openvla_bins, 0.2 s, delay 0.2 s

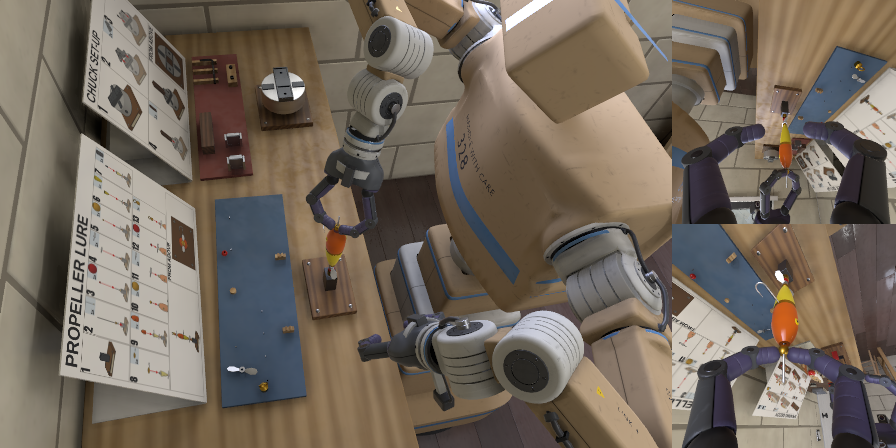R 0 13 844, -25 83 49, 91 37 -16, 7, tips 0 -12 130, 0 11 131. L 82 164 770, -28 8 96, -90 32 -29, 40, tips 0 28 130, 0 -28 131. Base. Camera 944, 8 -54 -84

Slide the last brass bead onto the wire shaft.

128 127 128 128 128 128 28 128 124 128 128 131 128 106 135 139 130 116 109 48 128 128 128 128 129 128 128 128 128
